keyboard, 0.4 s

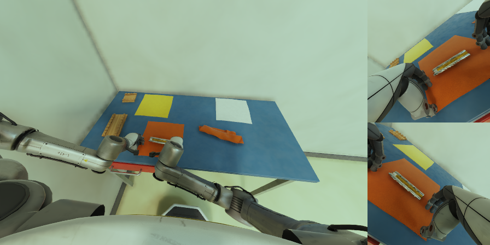R -48 633 317, 1 100 0, 11 0 99, 43, tips 14 21 134, 25 80 136, 6 80 135, -11 81 132. L -253 634 338, 1 100 -1, -10 -1 -100, 44, tips 14 -21 134, 25 -81 135, 7 -80 135, -12 -82 132. Base. Head 6 50. Camera 796, 0 77 64, 100 0 0

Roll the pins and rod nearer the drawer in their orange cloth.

R> d1 f1 x1
